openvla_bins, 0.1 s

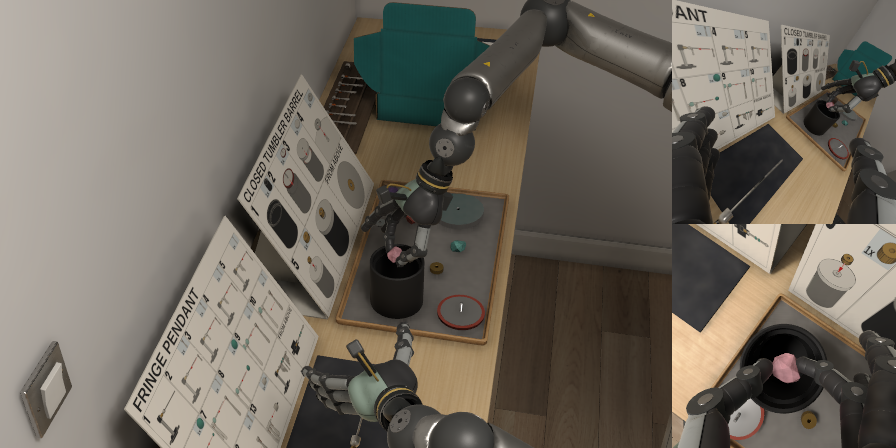R 110 50 1692, -37 80 47, -43 -60 68, 21, tips 0 -20 144, 23 79 145, 0 19 146, -23 79 145. L 35 193 1346, -28 -28 92, 85 -52 11, 126, tips 0 76 145, 23 -74 147, 0 -74 147, -23 -74 147. Base. Camera 1249, -3 -77 -64

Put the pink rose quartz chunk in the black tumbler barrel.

128 132 132 128 128 128 13 128 123 130 128 128 128 128 134 131 128 128 128 128 128 128 128 128 128 255 128 128 128 128 128 128 128 128 128 128 128 128 128 128 128
